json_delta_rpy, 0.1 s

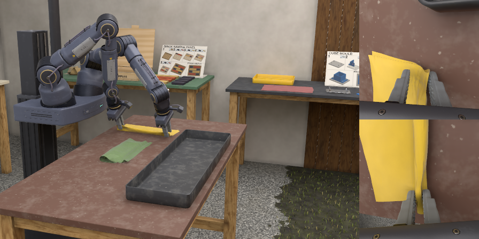R 296 42 25, 4 41 -91, -8 -91 -41, 11. L 553 18 24, 3 42 -91, -6 -91 -42, 28. Base. Camera 1222 -1916 618, -29 92 -25, 95 30 1

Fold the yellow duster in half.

{"right": {"position": {"x": 1.7, "y": -6.3, "z": 8.5}, "rotation": {"roll": 0.0, "pitch": 0.1, "yaw": 0.5}, "grip": 0.26}, "left": {"position": {"x": -0.9, "y": -6.4, "z": 9.1}, "rotation": {"roll": -0.1, "pitch": 0.1, "yaw": -0.5}}}
